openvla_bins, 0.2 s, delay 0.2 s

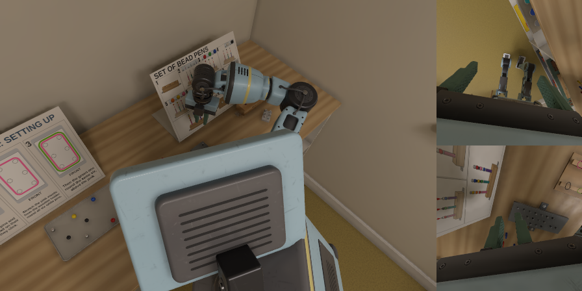R -64 -96 1043, -9 54 84, 96 28 -8, 21. L -183 427 538, -8 54 83, 5 -83 55, 110. Base. Camera 1741, 8 -55 -83

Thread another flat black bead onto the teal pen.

101 151 117 128 128 128 49 128 128 128 128 128 128 255 128 128 128
